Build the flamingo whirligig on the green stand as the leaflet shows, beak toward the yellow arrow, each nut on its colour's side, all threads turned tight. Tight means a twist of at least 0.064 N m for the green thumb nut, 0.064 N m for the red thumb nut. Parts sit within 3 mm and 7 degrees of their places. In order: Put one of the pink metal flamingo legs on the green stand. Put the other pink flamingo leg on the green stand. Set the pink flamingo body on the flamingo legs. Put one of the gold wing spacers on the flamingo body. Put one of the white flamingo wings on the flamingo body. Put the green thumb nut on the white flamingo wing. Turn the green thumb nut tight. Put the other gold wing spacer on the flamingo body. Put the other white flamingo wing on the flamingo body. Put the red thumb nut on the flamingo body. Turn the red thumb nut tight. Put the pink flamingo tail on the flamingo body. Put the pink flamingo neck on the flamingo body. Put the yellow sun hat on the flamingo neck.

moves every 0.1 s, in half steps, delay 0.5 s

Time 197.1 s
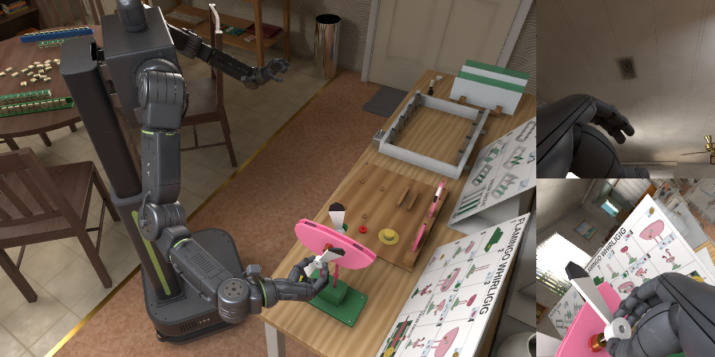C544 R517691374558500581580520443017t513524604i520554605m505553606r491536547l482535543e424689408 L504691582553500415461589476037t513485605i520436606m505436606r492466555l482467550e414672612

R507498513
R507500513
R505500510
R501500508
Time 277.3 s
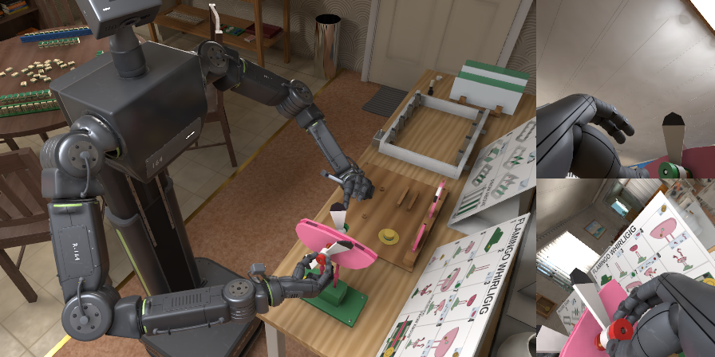C544 R519690376554498584581526448017t512523604i520551605m505553605r492535548l482535543e404674338 L543691420466500406457589515037t513485605i520436606m505436606r492466555l482467550e510672510

hold
hold
Rt505515496r500501500
R498498502500498502500
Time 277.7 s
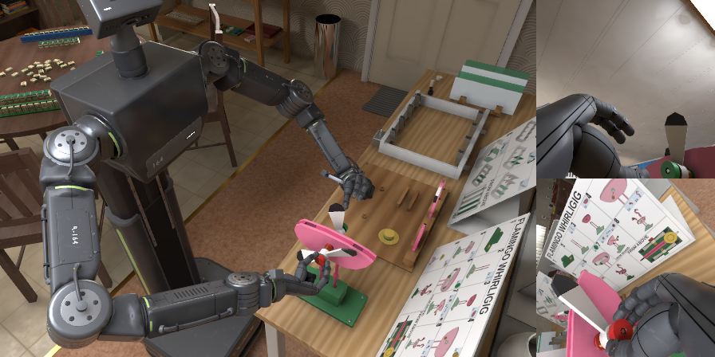C544 R519691375556498583557573463017t512523604i520551604m505553605r492535547l481535543e416645326 L543691420466500406457589515037t513485605i520436606m505436606r492466555l482467550e510672510

hold
hold
hold
R498498504522500532500e518488503
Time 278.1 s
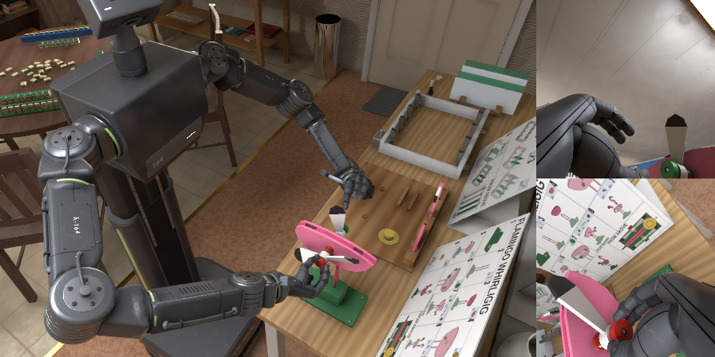C544 R519691374557499583551579466017t511523604i520551604m505553605r492536547l481535543e418640326 L543691420466500406457589515037t513485605i520436606m505436606r492466555l482467550e510672510

R500498504538500557500
R500498502538500557500
hold
Rt505513496i498496499
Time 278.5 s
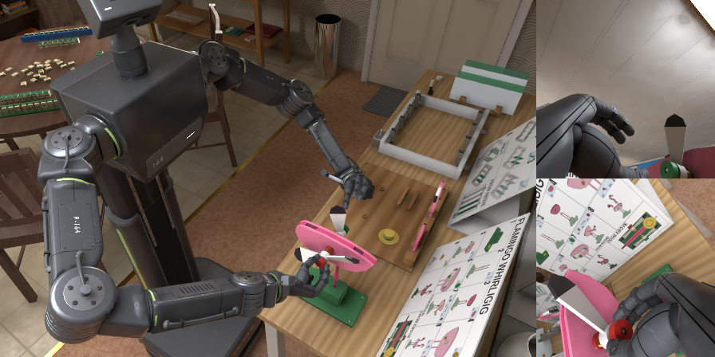C544 R519691374556500583550580466017t512523604i520551604m505553605r492536547l481535543e418640326 L543691420466500406457589515037t513485605i520436606m505436606r492466555l482467550e510672510

Rt506514496m499490496
Rt507515496
R496498502500500502500i499495499
hold
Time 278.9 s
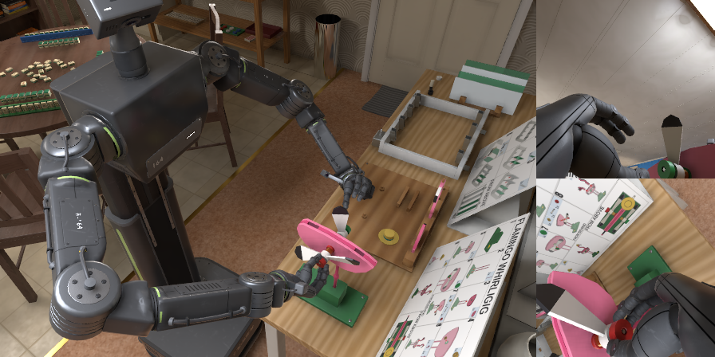C544 R519691375556499583528594482017t511523604i520551604m505553605r492536547l481535543e421637326 L543691420466500406457589515037t513485605i520436606m505436606r492466555l482467550e510672510

R498498502
hold
hold
R498498502487500481500
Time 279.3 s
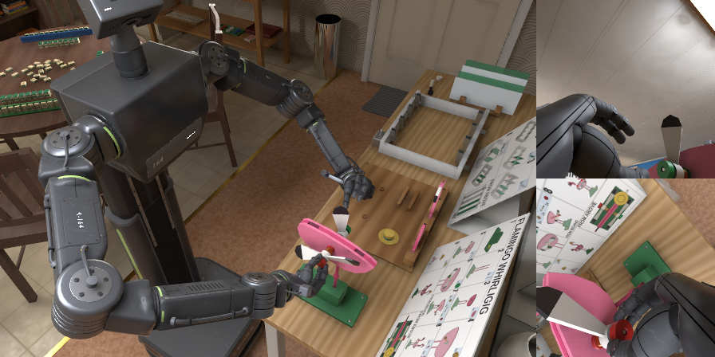C544 R519691374556500583526595483017t512523604i519551605m505553605r492536547l481535543e422637326 L543691420466500406457589515037t513485605i520436606m505436606r492466555l482467550e510672510

R498498502478498464500
R500498498478492464500
R502498496488484477500
R502498494t502515496
